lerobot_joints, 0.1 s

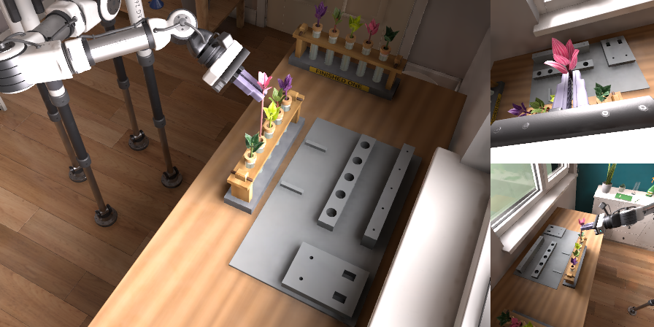R joints 58 100 -77 132 55 -57 64, 755 138 1087, 78 37 -50, 43 -90 0, 5. Torso joints 623. Base. Camera 1359 -372 1880, -47 37 -80, 60 80 1
{"j1.pos": 58.5, "j2.pos": 99.9, "j3.pos": -77.3, "j4.pos": 131.7, "j5.pos": 54.8, "j6.pos": -57.1, "j7.pos": 64.1, "grip.pos": 4, "t1.pos": 622.5, "forward.pos": 0.0, "left.pos": 0.0, "turn_left.pos": 0.0}

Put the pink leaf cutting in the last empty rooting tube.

{"j1.pos": 58.4, "j2.pos": 99.2, "j3.pos": -78.1, "j4.pos": 131.9, "j5.pos": 53.7, "j6.pos": -57.1, "j7.pos": 64.3, "grip.pos": 6, "t1.pos": 622.5, "forward.pos": 0.0, "left.pos": -0.2, "turn_left.pos": 0.0}
